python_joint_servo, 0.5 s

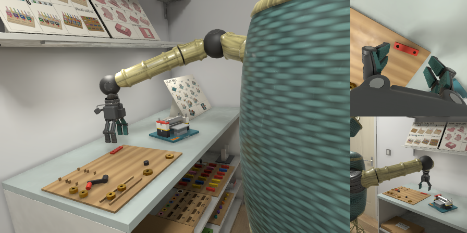R joints 104 13 64 77 -70 -72 23, 846 65 72, 0 0 -100, 57 -82 0, 92. Torso joints 622. Base. Camera -102 480 395, 76 -60 -24, -63 -77 -7
arm.servo_j([1.821, 0.224, 1.117, 1.343, -1.224, -1.257, 0.402])
arm.gripper.move(0.092)
torso.move(0.622)
base.move(0.000, 0.000, 0.000)

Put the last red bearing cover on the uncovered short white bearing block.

arm.servo_j([1.799, 0.200, 1.108, 1.324, -1.231, -1.233, 0.469])
